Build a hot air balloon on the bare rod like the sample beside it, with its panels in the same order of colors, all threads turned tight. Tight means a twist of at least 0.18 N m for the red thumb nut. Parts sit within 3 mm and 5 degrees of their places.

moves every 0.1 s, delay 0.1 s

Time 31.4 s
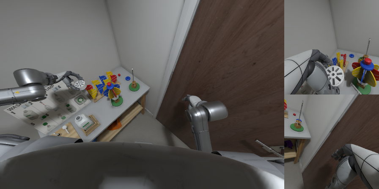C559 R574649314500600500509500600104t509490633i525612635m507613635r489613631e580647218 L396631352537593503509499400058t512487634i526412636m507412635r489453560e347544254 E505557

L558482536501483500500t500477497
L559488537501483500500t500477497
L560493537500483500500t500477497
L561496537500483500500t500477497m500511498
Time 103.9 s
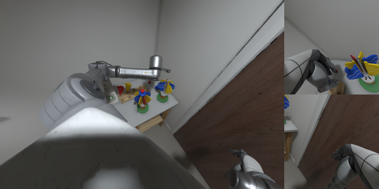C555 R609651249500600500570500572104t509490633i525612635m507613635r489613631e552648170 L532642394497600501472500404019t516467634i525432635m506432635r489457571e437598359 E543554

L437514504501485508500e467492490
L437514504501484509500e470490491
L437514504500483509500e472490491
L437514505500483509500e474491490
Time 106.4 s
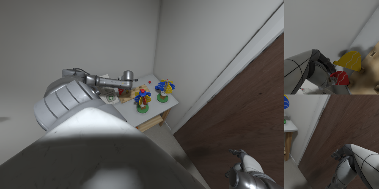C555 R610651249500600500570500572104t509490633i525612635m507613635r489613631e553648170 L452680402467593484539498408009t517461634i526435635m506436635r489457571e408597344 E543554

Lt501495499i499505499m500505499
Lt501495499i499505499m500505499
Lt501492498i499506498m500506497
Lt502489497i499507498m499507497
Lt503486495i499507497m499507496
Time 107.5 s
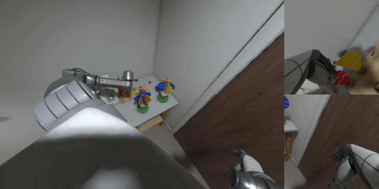C555 R610651249500600500570500572104t509490633i525612635m507613635r489613631e553648170 L452678402467593484539498408000t518456634i525440635m506442633r489457571e407597344 E543554

L503459497500506500500e489470507
L509448495500513500500
L515439492500521500500
L523438489500527500500
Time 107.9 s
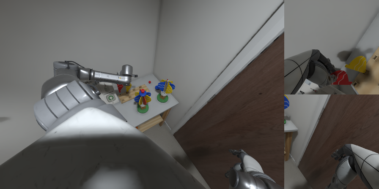C555 R610651249500600500570500572104t509490633i525612635m507613635r489613631e553648170 L454662401466593487531498405000t518456634i525440635m506442633r489457571e403585346 E543554

L530442487500530500500
L541452483499533500500
L551463480499536500500e503476507
L559474478499539499500e507489508
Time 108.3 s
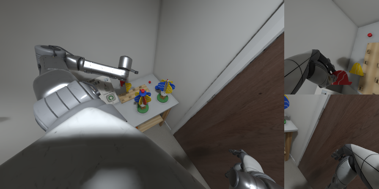C555 R610651249500600500570500572104t509490633i525612635m507613635r489613631e553648170 L463641398463593501496499400000t518456634i525440635m506442633r489457571e398567348 E543554

L562482477499540499500e510499509
L562490476499541499500
L562494476499541498500
L561497476499541498500
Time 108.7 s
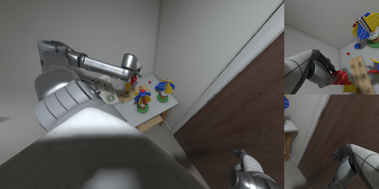C555 R610651249500600500570500572104t509490633i525612635m507613635r489613631e553648170 L490632389469593521439498421000t518456634i525440635m506442633r489457571e402566351 E543554

L562498476499540498500
L564499476499540499500
L565500476499539499500
L566499477499537499500
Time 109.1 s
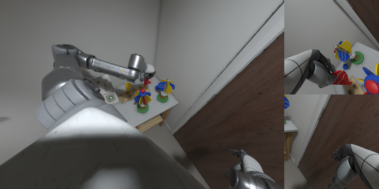C555 R610651249500600500570500572104t509490633i525612635m507613635r489613631e553648170 L512631381483593532409497459000t518456634i525440635m506442633r489457571e411572357 E543554

L564499478499535498500
L557501481499529498500
L547505485499522499500
L534515493499517499500
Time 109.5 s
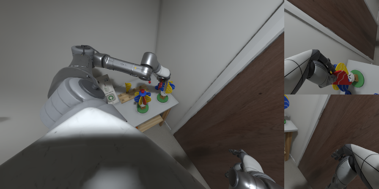C555 R609651249500600500570500572104t509490633i525612635m507613635r489613631e553648170 L540631371502594535401498513000t518456634i525440635m506442633r489457571e427577364 E543554

L523525501499514499500
L513531508500509499500
L506532510
L502529509
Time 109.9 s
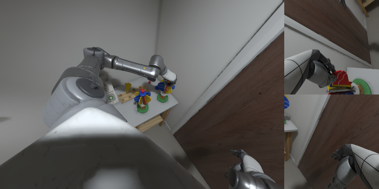C555 R609651249500600500570500572104t509490633i525612635m507613635r489613631e552648170 L551640371509594533405498532000t518456634i525440635m506442633r489457571e437581366 E543554

L501523507
L501513503
hold
L500499499500501500500
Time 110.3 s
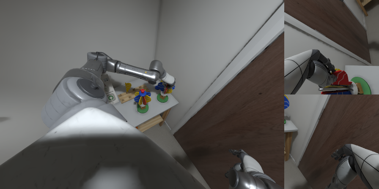C555 R609651249500600500570500572104t509490633i525612635m507613635r489613631e552648170 L552650374509594533405498533000t518456634i525440635m506442633r489457571e438587365 E543554

hold
hold
L500500503501501500500
L501501507501502501500
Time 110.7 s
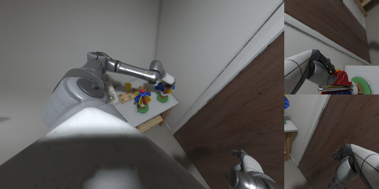C555 R609651249500600500570500572104t509490633i525612635m507613635r489613631e552648170 L552650375510594533406498533000t518456634i525440635m506442633r489457571e438586365 E543554

L502501508
L502501506
L501502503
L500503500
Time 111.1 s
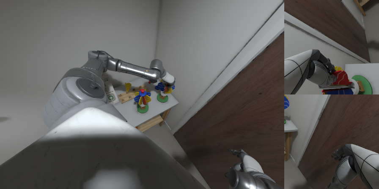C555 R609651249500600500570500572104t509490633i525612635m507613635r489613631e552648170 L553651378509594533406497535000t518456634i525440635m506442633r489457571e440585366 E543554

L500504498
L500507498
L500509499
L500511499500501500500
